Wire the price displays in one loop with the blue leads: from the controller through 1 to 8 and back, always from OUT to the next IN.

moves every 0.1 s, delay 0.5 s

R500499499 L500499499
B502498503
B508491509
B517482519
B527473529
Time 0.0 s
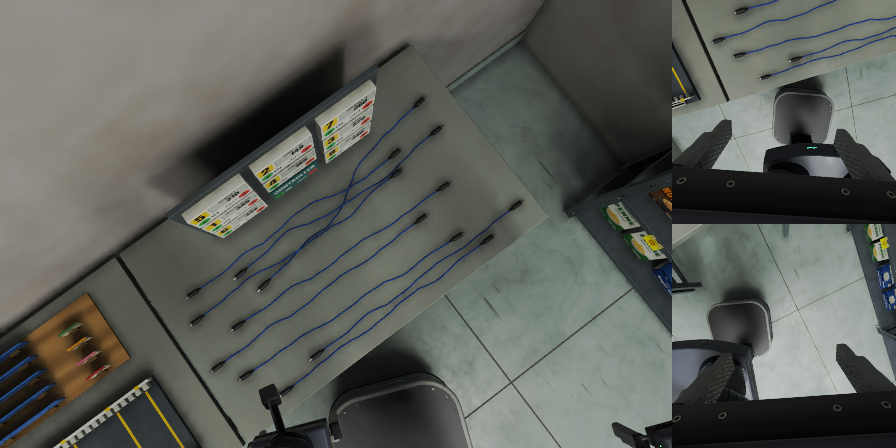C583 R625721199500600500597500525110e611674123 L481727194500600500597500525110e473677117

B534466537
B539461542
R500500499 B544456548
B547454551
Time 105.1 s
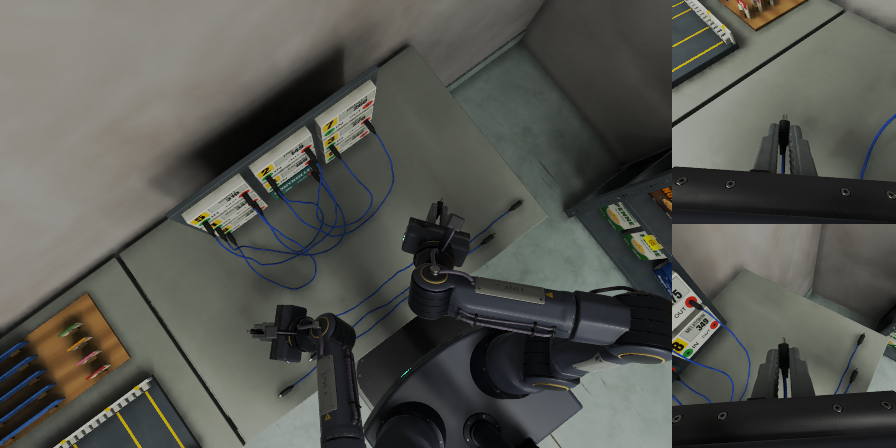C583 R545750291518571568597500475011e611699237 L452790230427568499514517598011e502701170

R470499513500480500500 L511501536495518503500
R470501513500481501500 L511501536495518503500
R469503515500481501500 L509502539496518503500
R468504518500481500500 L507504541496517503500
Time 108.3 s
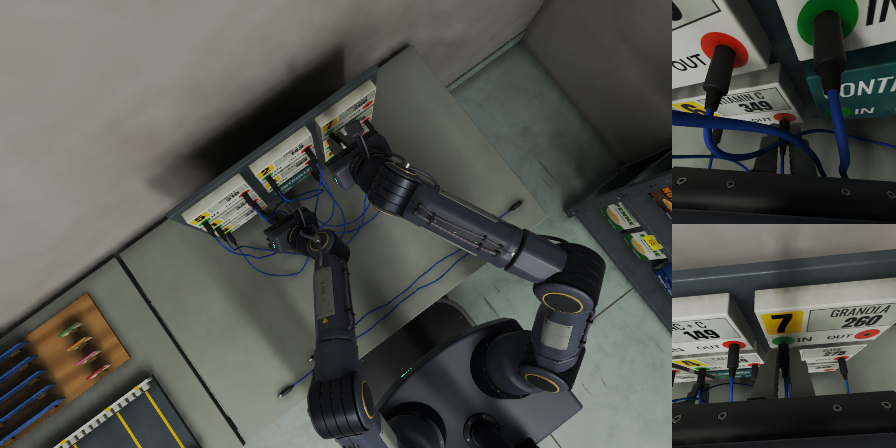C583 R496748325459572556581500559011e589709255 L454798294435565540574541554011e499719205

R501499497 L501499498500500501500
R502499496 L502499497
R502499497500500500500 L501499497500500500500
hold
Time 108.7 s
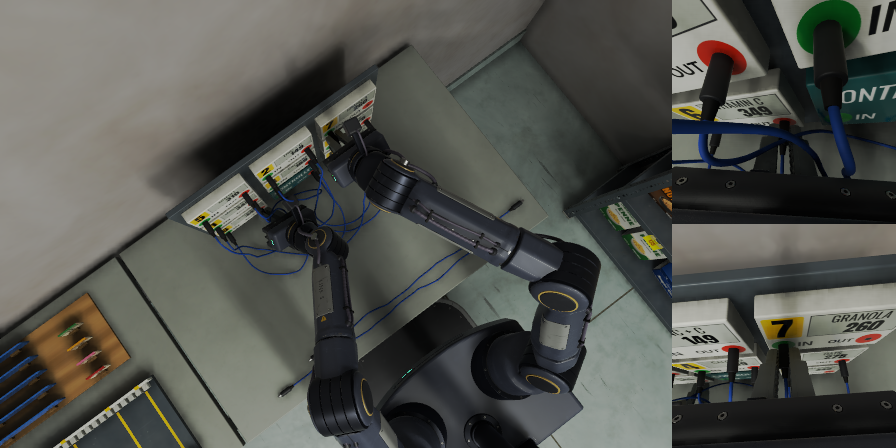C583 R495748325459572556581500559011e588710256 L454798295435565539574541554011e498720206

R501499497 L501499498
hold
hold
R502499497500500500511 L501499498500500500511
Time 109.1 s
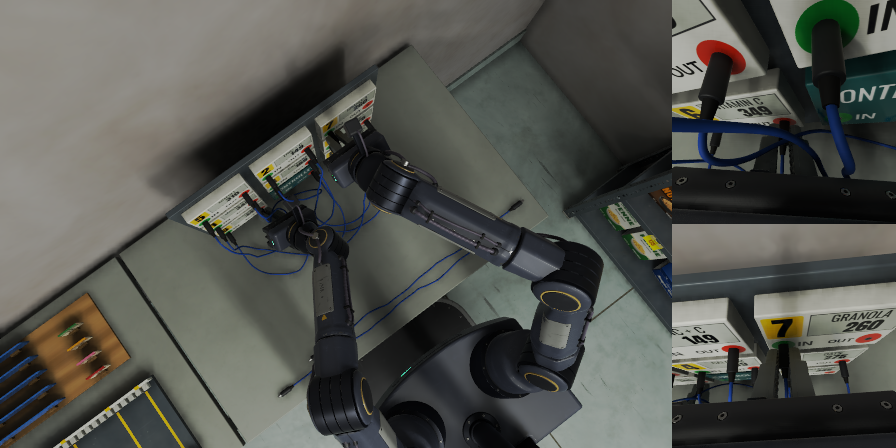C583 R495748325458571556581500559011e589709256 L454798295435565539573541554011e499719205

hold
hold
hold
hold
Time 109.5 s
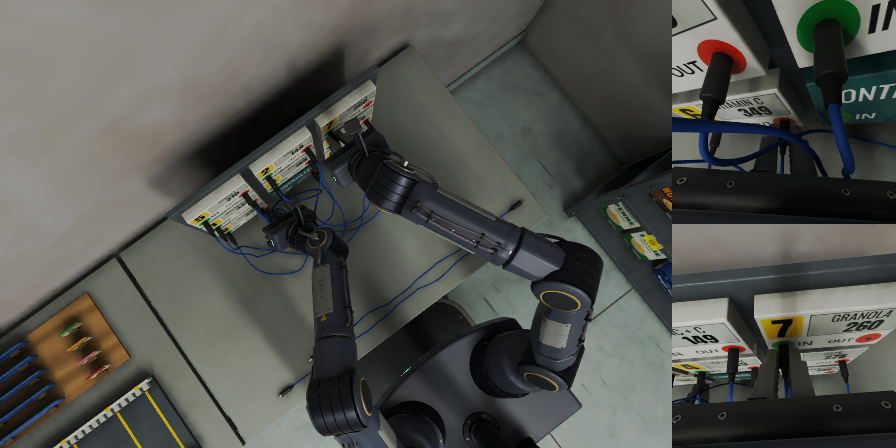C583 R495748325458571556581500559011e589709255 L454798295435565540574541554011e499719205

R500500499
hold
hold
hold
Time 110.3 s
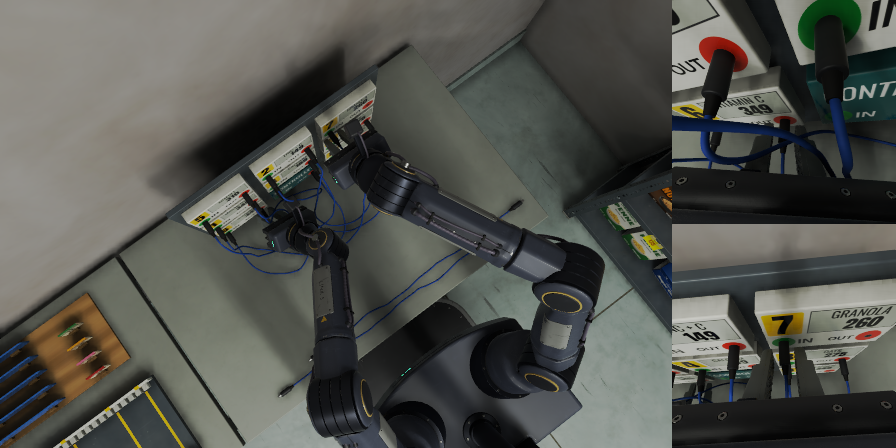C583 R496748325458571556581500559022e590709255 L454798295435565540574541554022e499719205

R524484477501505501500e523488486 L522481476502495499500
R534487473501509501500e529487482 L524480466503491497500
R541496474501513500500 L521484460505486495500
R543505478500517500500 L516489459506483495500
R544510483499518500500 L513491459506482496500
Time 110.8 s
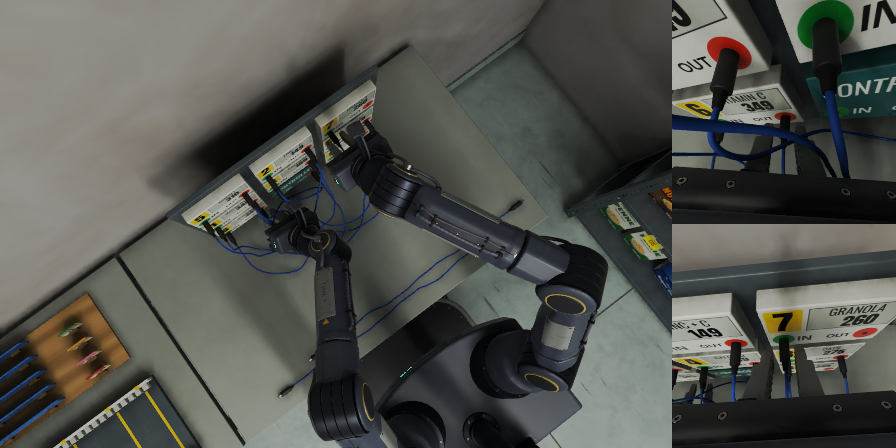C583 R497747323459571556581500559022e591708254 L456796293435565539573541554022e499717203

R546513486499518500500 L512492461505481496500
R549516488500519499500 L512494461505481497500
R549518491500519499500 L511496464505481498500
R548521494500519500500 L509497465505481499500
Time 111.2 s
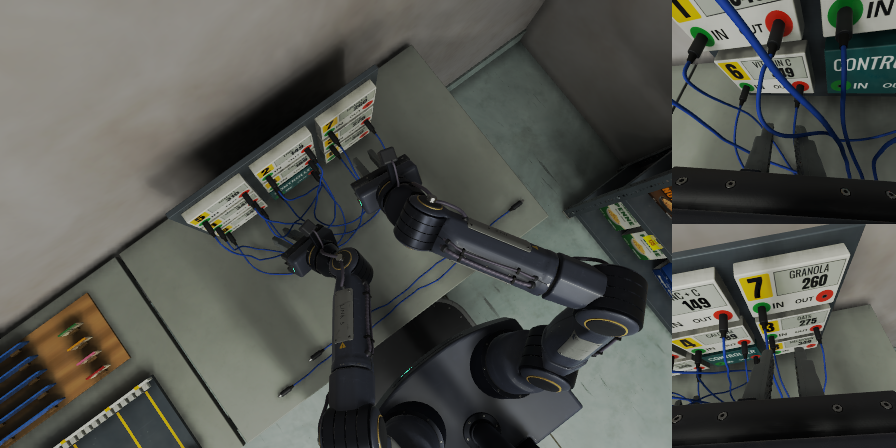C583 R512743313467570563589500546022e602703247 L465789279432566533566534567022e504710194

R548522495500518500500 L509497466505481499500
R549523495500519500500 L509498466505481500500
R549522495499519500500 L509498467505481500500
R550523496499519500500 L509498467505480500500
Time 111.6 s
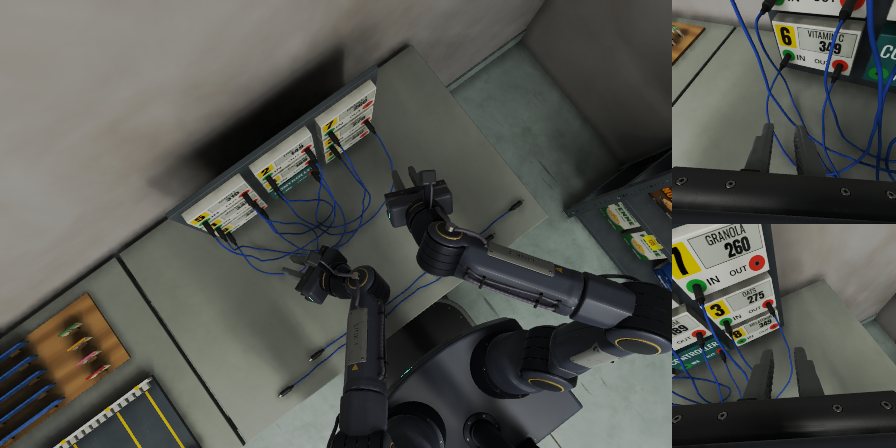C583 R531749307485570570598500521022e612700240 L470786263428567520547525585022e507705186

R549523495500519500500 L509498466504480499500
R549523495500519499500 L509498466504481499500
R548522495500518500500 L508498467505482500500
R549522496500518500500 L509498467505481500500
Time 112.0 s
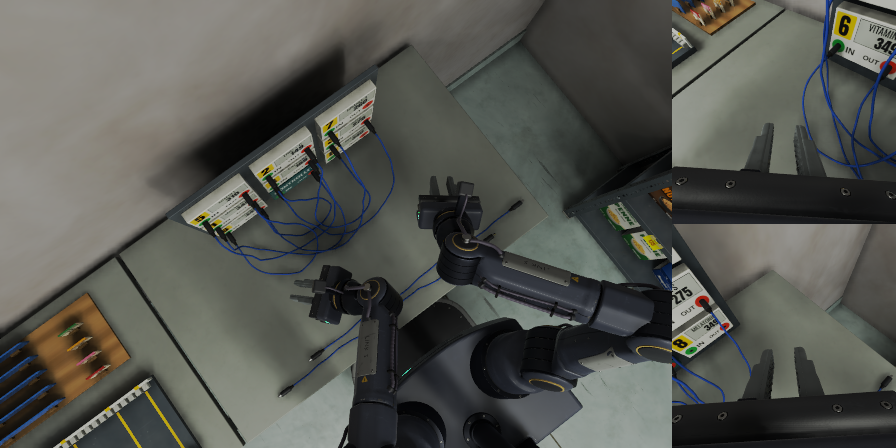C583 R552759306504570571600501494022e620700237 L474786249425566505522517596022e510703182

R549523496500519500500 L509499467505481500500
R548523495499519500500 L509500468504481499500
R546528495499519500500 L508505468504481499500
R540533496500518500500 L507512472504481500500
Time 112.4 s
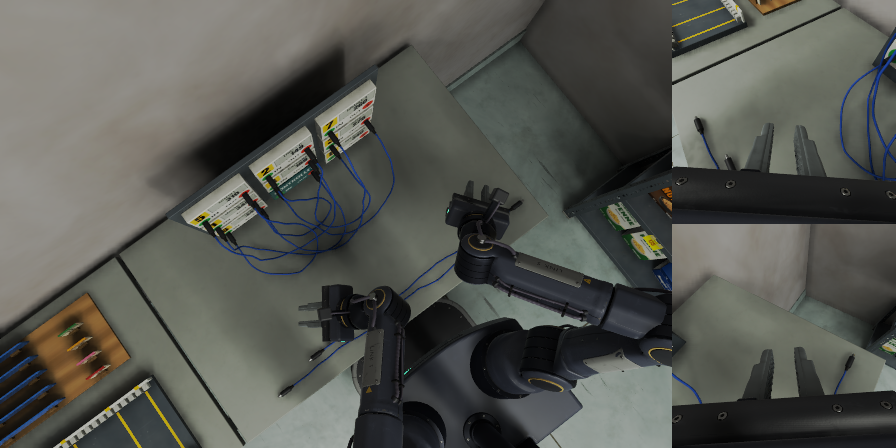C583 R572769304523570567594500467022e625701235 L478785235427567489495511599022e512701178

R532538497500517499500 L506522477503483500500
R521542497500515500500 L504532485502485500500
R511539498500511500500 L502534491501488500500
R505529499500507500500 L501527496501492500500
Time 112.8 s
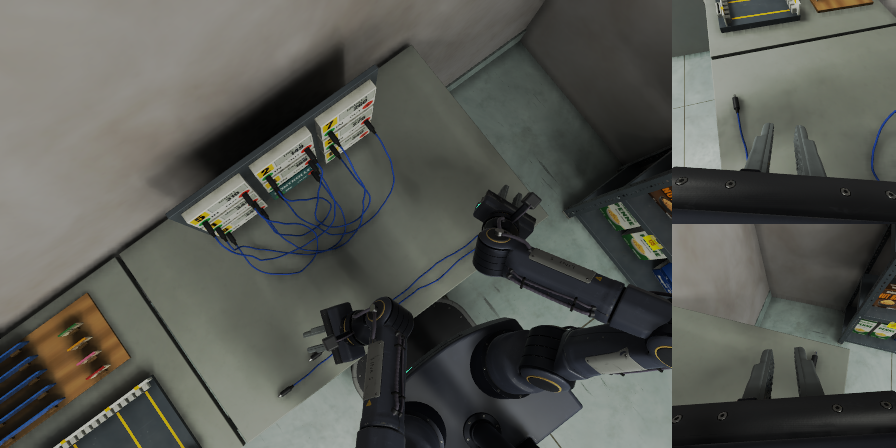C583 R593779303540571558582501443022e629701234 L481785221432569474468504595022e512700173

R501516499500504500500 L500515498
L501507498500499500500
hold
R500499499 L500499500
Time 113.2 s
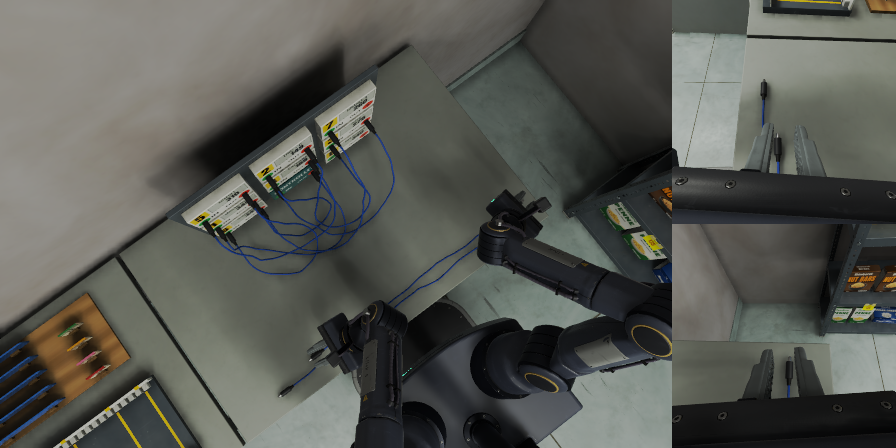C583 R605796302553571547566501425022e622701239 L483796213440570462446500584022e512701177

hold
R500503499 L500504500501500499500
R500510499 L500512499
R500516499 L500518499
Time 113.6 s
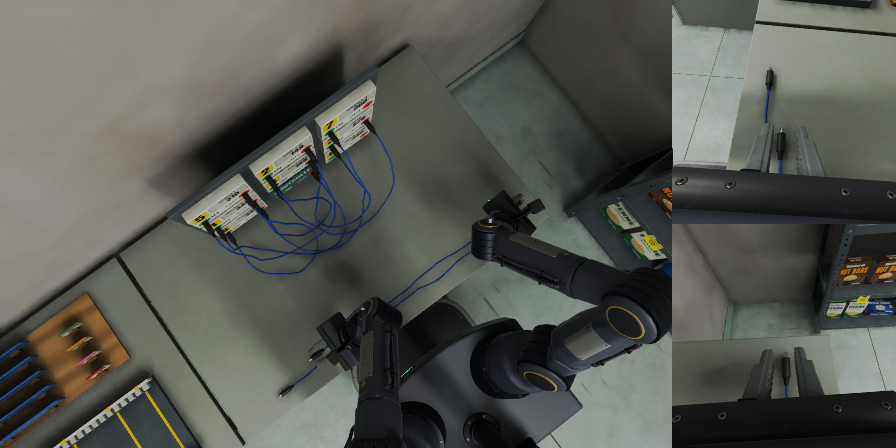C583 R605802302555570544562500422022e614702245 L484802213442570459442500581022e513703184

R500519499499500500500 L500521500500500499500
R499518498 L500519500
R500516498 L500516499
R500510498 L500510499
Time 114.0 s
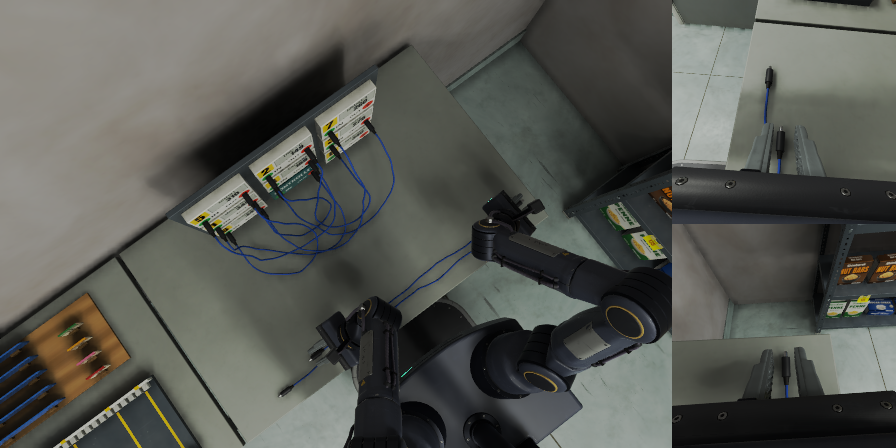C583 R605803302555571544562500422022e614702245 L484803213442571459442500581022e513703184

R500504499
hold
L501500499
R500499499500499500478 L501500499500500500478
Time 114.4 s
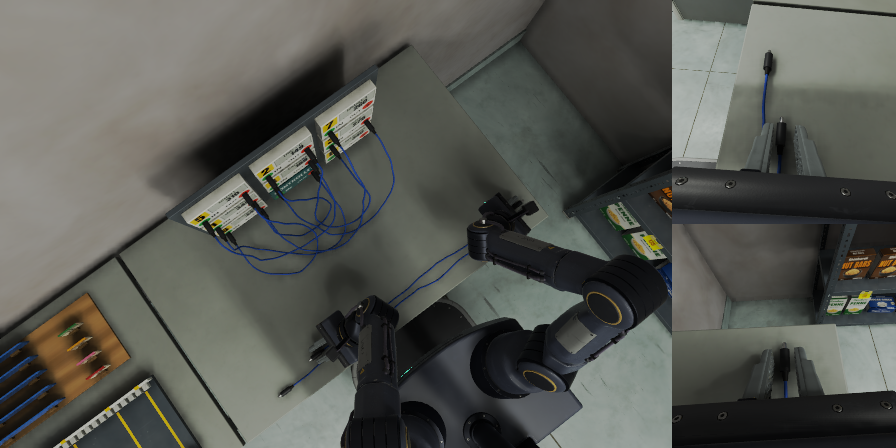C583 R605811302555571544562500422022e608704250 L483811213443571459442500581022e513706191

hold
hold
hold
hold
hold
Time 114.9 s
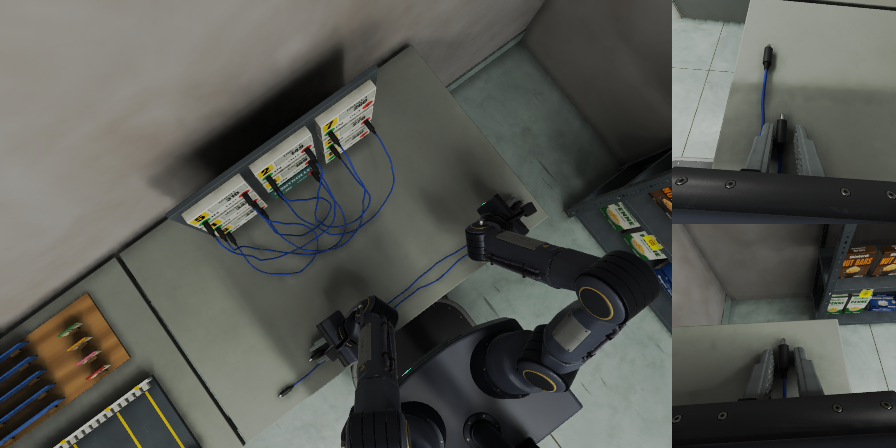C583 R605813302555571544562500422022e606705251 L483813213443571459442500581022e513707193

hold
hold
R500492499501499500500 L501492500501502500500
R499483499501496500500 L502484501500505500500
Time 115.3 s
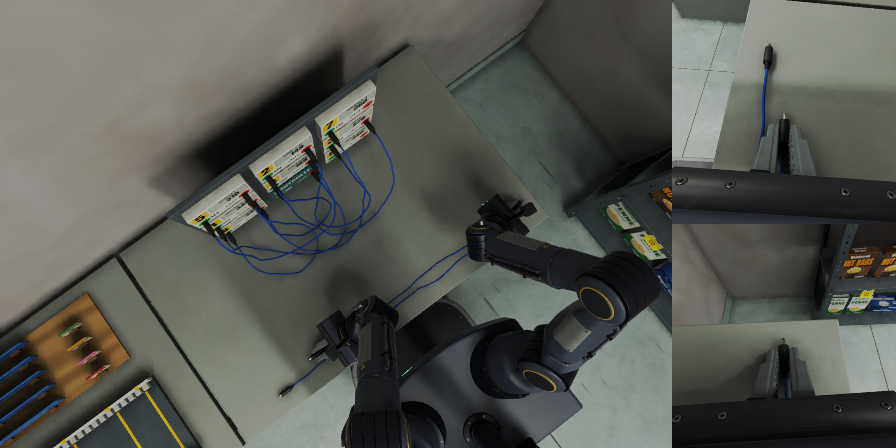C583 R605813302555571544563500422011e606705251 L484813213443571459442500581011e513707193

R498470499500492500500 L505474505500509501500
R495460501500488500500 L508469510499512501500
R491452504501486500500 L510471518498514500500e501494486
R488449507501485500500 L510478525496515500500e501498496
R485448510500484500500 L510483531495516500500
R484450511500484500500 L511487533495517500500
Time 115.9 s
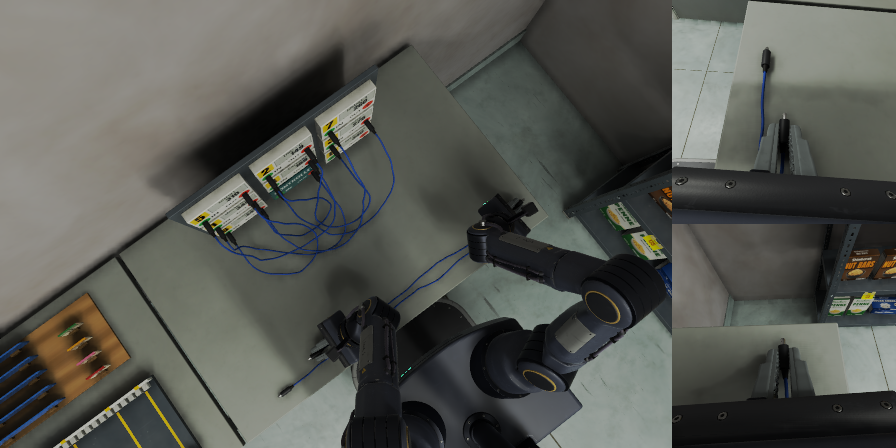C583 R605810302554571546565500424011e609703249 L484810214442571461445500583011e513705190

R483449511500484500500 L512488534496517499500
R483450511501484499500 L512490534496516499500
R481451512501483499500 L512490536495517500500
R480454513500482500500 L512490538495518500500
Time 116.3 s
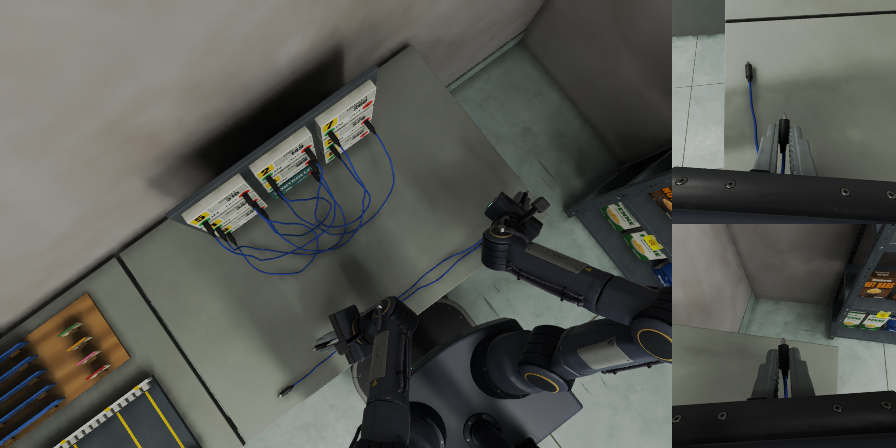C583 R601791303543571556579501438011e626701236 L488799221435570471462503592011e514702184

R479458514500482500500 L513491540495519500500
R479465514501482500500 L513492540495518500500
R478470514501482500500 L513494542495518501500
R478476515501483500500 L513495542496518501500
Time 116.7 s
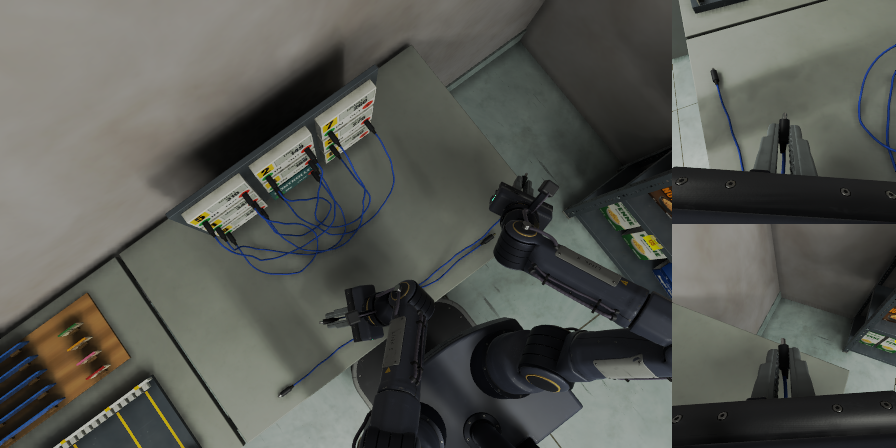C583 R594770308529571564591501458011e638703229 L492794236430569482485510598011e517704187

R477482515500482500500 L513497543496518502500
R476487515500482500500 L513498545496518502500
R476492516501482500500 L513499547495519502500
R475496517501482500500 L513500547495519502500
